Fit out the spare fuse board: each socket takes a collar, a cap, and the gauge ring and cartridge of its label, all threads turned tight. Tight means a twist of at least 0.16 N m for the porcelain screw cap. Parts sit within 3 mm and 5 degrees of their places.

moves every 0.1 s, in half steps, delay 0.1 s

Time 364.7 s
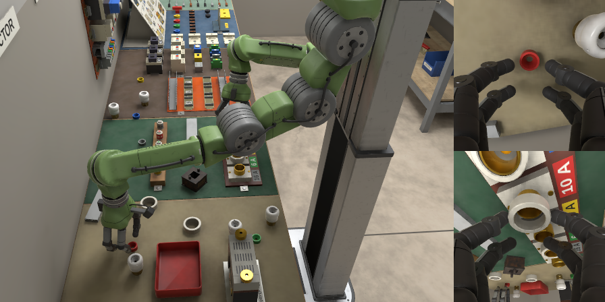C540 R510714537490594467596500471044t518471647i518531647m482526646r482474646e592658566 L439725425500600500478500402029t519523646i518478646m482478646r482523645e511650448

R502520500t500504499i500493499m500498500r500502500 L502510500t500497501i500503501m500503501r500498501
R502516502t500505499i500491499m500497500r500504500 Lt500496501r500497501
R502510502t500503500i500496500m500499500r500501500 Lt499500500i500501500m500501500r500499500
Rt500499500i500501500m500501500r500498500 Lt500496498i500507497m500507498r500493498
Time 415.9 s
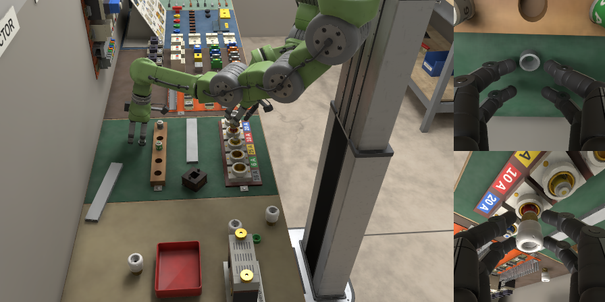C540 R514706538474594523434500425027t518478647i518522647m482523647r482477647e570660588 L429724533480598498508500400030t519523646i518477646m482477646r482523646e507647495

R502524498m500475491 Lt500496500i500505500
R502520498 L502500496t500496500m500504500r500496500
R502514498m500475490r500526490 Lt500498500i500504499m500504499
R502508498t500497500i500503500m500477491r500524491 L502496498t500494498i500510497m500509497r500491497
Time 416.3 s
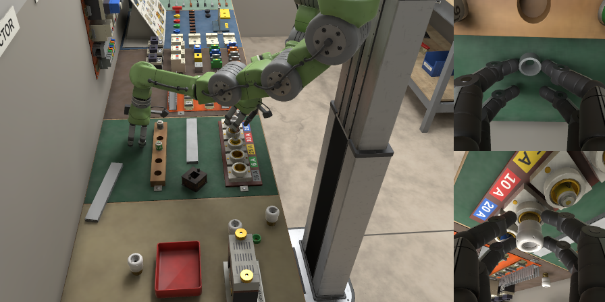C540 R514711538474594523434500425027t518478647i518522647m482523647r482477647e570662588 L429726532480598498508500400023t519520647i518480647m482481647r482520646e507648495

R502502498t500493500i500507500m500481492r500519492 L502480498t500490496i500517494m500514494r500486495
Rm500482492r500518492 L506458496t500489496i500516494m500513495r500487495
Rm500483493r500517493 L521438490t500488495i500518493m500510496r500490496
R502496498m500484493r500516493 L542428479t500489496i500516494m500504499r500496499
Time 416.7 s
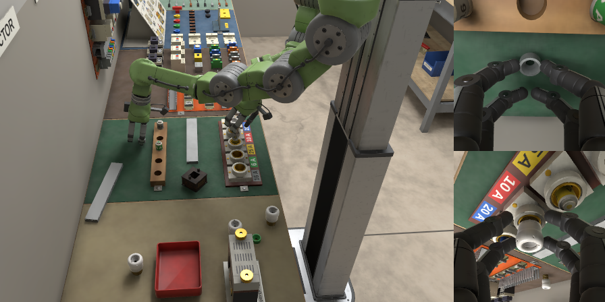C540 R514712537475594523434500425039t518472647i518527647m482524646r482477646e570662588 L430720532480598498508500400021t519519646i518482646m482494642r482507642e510649494

Rm500485494r500515494 L569444465t500490497i500514495m500501500r500498500
R502494498498502500500m500486494r500514494 L587470456t500491497m500500501r500500501
R498490502491502491500m500486495r500513495 L596490451t500492498i500512497m500499501r500501501
R491488507485500483500m500487495 L598498451t500493498i500510497m500497501r500502501
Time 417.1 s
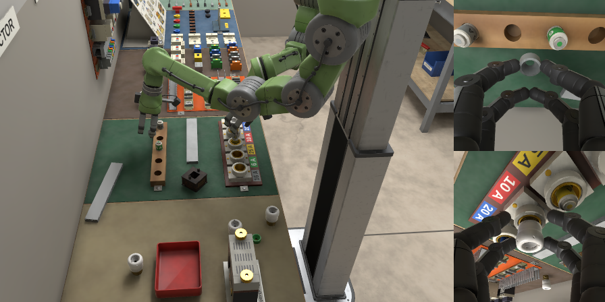C540 R514711538476595521434500425041t518471647i518528647m482524645r482477645e572662587 L445710525479598499508500400021t519519646i518482646m482493643r482508643e526658485

R489492511482500479500m500488496r500512496 L600500451t500494498i500508498m500496501r500504501
R489494509480500476500m500489497r500511497 L600502451t500496499i500506498m500495502r500505502
R487496509480500476500m500489497r500510497 L598502451i500505499m500495502r500506502
R487500511482492479500t500504500i500497500m500495500r500504500 L598502451t500497499i500504498m500495501r500505501
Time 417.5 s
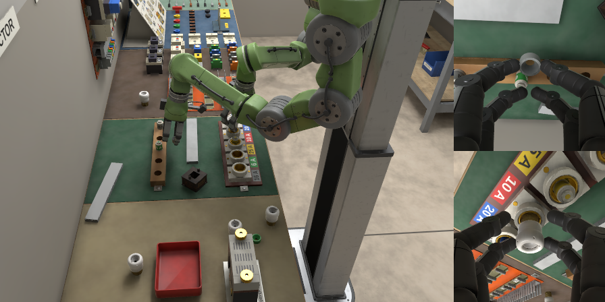C540 R512710539492599507434500425041t518471647i518528647m482524645r482477645e578662578 L466710514479598499508501400022t519519647i518482647m482489644r482512645e545664474

R491502509491460487500t500506500i500495500m500501501r500499501 L598502453i500504499m500496501
R496502504496426496500t500501500i500498500 L596502453t500497499i500504499r500503500
R500500502500410500500t500503498i500495498m500496499r500504499 L596502453t500495499i500507498m500502500r500498500
R500500500500406500500t500509497i500487496m500487497r500513497e494522500 L598502453t500492498i500512496m500507498r500493498e589478438
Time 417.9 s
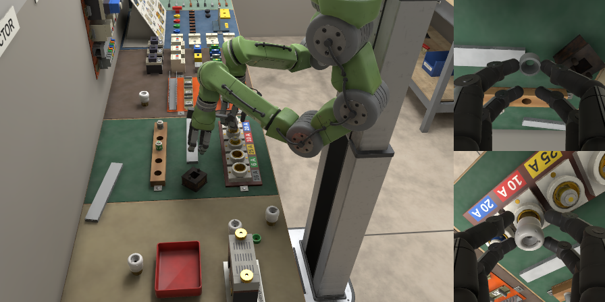C540 R511710540500600499465499406034t518475647i518525647m482525646r482476646e578663573 L486710504479598499508500400022t519519647i518481647m482485645r482516645e564666462

R502500498502404500500t500513496i500483494m500482495r500517495 L600504451t500491497i500514495m500508497r500492497e589470434
R502498498502406500500i500486496m500486496e494512500 L594504453i500512496m500506498r500494498e581482438
R502500498500406500500t500494502i500507503m500508503r500492503e498500500 L573510463t500494498i500509497m500500501r500500501e560500450
R500500500500412500500t500493503i500509504m500510504r500491504 L550514476t500495499i500508498m500496502r500504502
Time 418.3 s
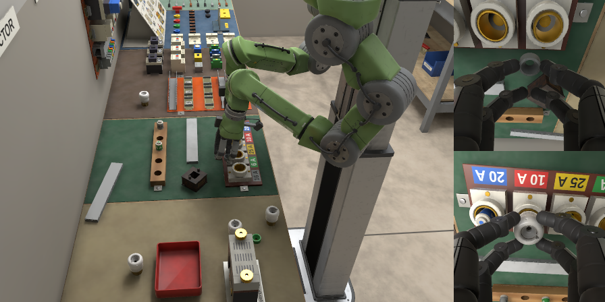C540 R511710540500600500534500406017t518483644i518516644m482515644r482484644e577666573 L506710494479598499508500400021t519518647i518482647m482492643r482509643e581662449

R500500502500444500500t500492503i500510503m500511503r500490503 L525512488t500496499i500506499m500495502r500505502
R500500502500480500500t500497501i500504501m500504501r500495501 Lt500496499i500505499m500495501r500505501
Rt500501500r500500499 Lt500497499
Ri500498499m500498499 Li500505499m500497501r500503501
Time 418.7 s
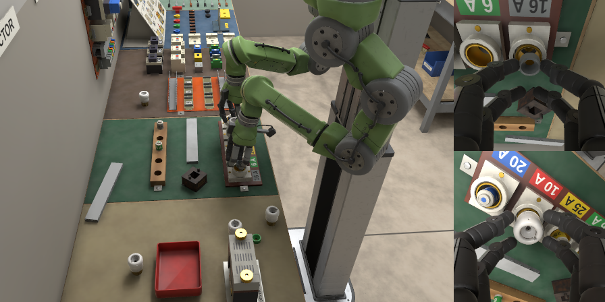C540 R511710540500600500563500423033t518475647i518525647m482525647r482475647e578667573 L511712492480598498508500400022t519519647i518481647m482487645r482514645e583662446

Li500504499
Rr500501500
R500500498 Lm500499500r500501500
L500500502m500499500r500501500
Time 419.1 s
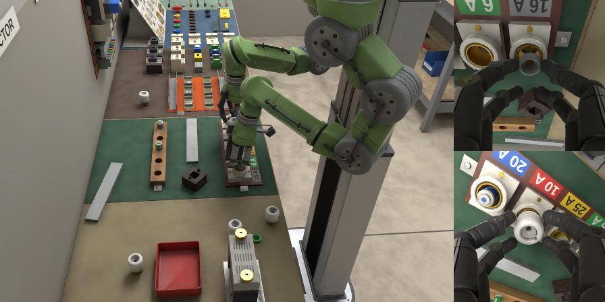C540 R511710540500600500563500422030t518477647i518523646m482523646r482476646e577667573 L511713492480598498508500400022t519519647i518481647m482485646r482516646e583662446

Lt500498499i500504499
hold
hold
R500500500500460500500 L500504500t500497499
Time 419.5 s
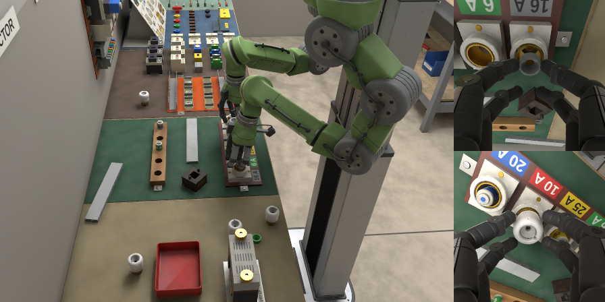C540 R511710540500600500563500422030t518477647i518523646m482523646r482477646e577667573 L511713492480598498508500400023t519519647i518481647m482484646r482517646e583662447

R500500500500422500500 L500508500t500496499i500506498m500501500r500499500
R500498500500406500500 L500510500m500502500r500498500
R500498500500412500500t500504499i500498500m500498500r500502500 L500510500
R500500500500444500500t500510499i500492500m500492500r500508500 L500508500
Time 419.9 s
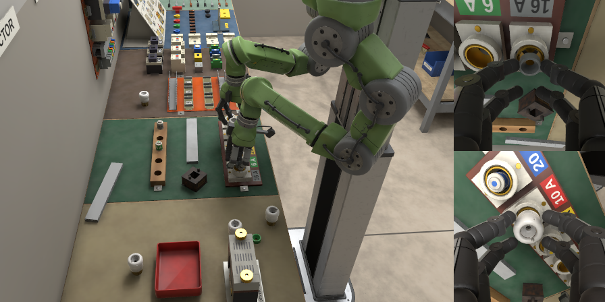C540 R511710540500600500594500466030t518477647i518523646m482523646r482477646e577669573 L510714492480598498508500400022t519519647i518481647m482485646r482516646e583663447

Rt500511499i500489500m500488500r500512500 L500506500t500497499i500504499m500500499r500500499
R500500500t500501499i500499499m500498499r500502499 L500504500500502500500t500499500i500501500m500499500r500501500
Rt500503497i500495497m500496497r500504497 Lt500501500i500499500
R500502500t500507496i500489495m500492495r500508495 Lt500502500i500499500m500498501r500502501
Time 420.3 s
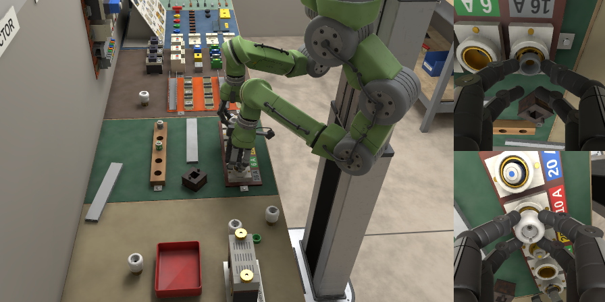C540 R511710540500600500598500482020t518482647i518519647m482517646r482483646e576669573 L510715492480598498507500400023t519519647i518481647m482486646r482515646e583663447

R500504500500506500500t500506498i500492497m500494498r500506498 Lt500503500i500498500m500497500r500503500
R500504500500542500500t500507498i500491497m500494498r500506498 Lt500504500i500497500m500496500r500504500
R500502498500582500500 L500498500i500496500r500503500
R500500498500602500500t500507498m500494498r500507498 L500480500500500498500t500506500i500490500m500491500r500508500e498506506
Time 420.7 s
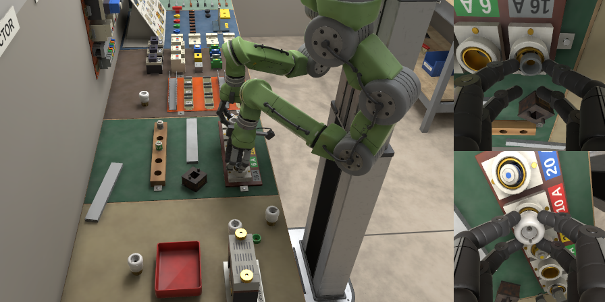C540 R511710540500600500592500462018t518483645i518517645m482515645r482485645e577668573 L510715492480598498507500400026t519523647i518481647m482483646r482518646e583663447

R502500498500606500500t500509497i500490497m500493498r500508497 L494460496500500496500t500511500i500483500m500486501r500513501e493508514
R502500498500608500500t500510496i500489496m500492497r500510496e504490502 L476446476500500496500t500514500i500483500m500482501r500518501
R502500498500608500500t500511496i500488496m500491497r500511496 L455442457500500496500i500489499m500486500
R502500498500606500500 L436460441500500494500i500495500r500508500
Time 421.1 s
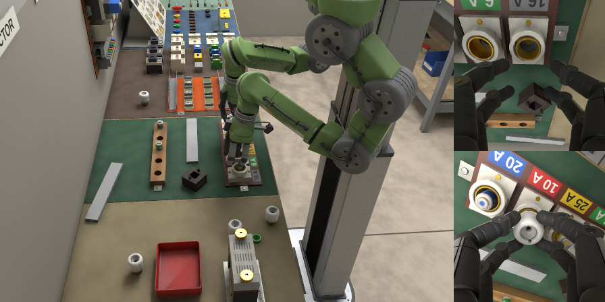C540 R511710540500600500539500408016t519483646i518516645m482514644r482485645e577665573 L507706489483598499507500400055t519535647i518464647m482468647r482533647e581662452

R502500498500606500500 L425484430500500494500i500499500
R502500498500606502500 L421496426498500496500
R502500498500606502500 L419500424498500496500
R502500498498606500500e504490502 L421500424
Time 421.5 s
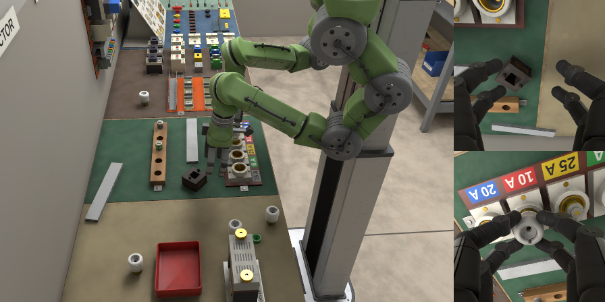C540 R511711540500600500463500407016t519484645i518516645m482514645r482485645e578661574 L491703475487599500507501400061t519538647i518462647m482462646r482538647e570662462

R502500496498608500500e502500500 L422498422498500498500
R502498496500606500500 L426498420498500496500
R502498496500606500500e500498502 L434500415498500496500
R502500496500606500500e500506500 L461500405498500496500e449486486
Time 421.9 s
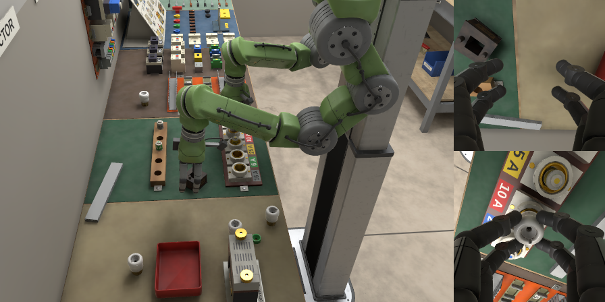C540 R511711541500600500408500460015t519484645i518516645m482514645r482485645e579661574 L475703458491600500507501400061t519538647i518462647m482462646r482538647e553661462

R502498496500606500500e498508500 L488500395e469482482
R502498496500608500500 L504500392498500498500
R500498496500600502500t499507498i500491497m500493498r500508498e500498500 L512500391498500496500
R500498496500562502500t500502499i500497499m500498499r500503499 L514500391498498496500
